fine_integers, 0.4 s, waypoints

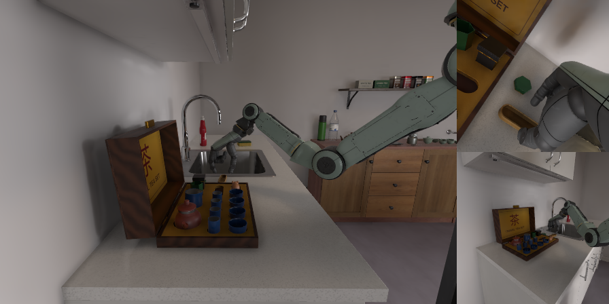R 679 -356 56, 0 0 -100, 100 -6 0, 28, tips 19 23 149, 20 89 150, 8 52 89, -13 48 79. Base. Camera 628 582 354, 3 -97 -23, -100 -3 0
67946,-35569,5602,-22897,-21490,2,2833,1936,2319,14852,1984,8901,15018,785,5222,8946,-1331,4812,7931,0,0,0

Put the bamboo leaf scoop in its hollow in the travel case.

68107,-35601,2485,-23002,-21410,10,2792,1953,2292,14854,1953,8848,15017,802,5231,8893,-1333,4814,7884,1,0,-1
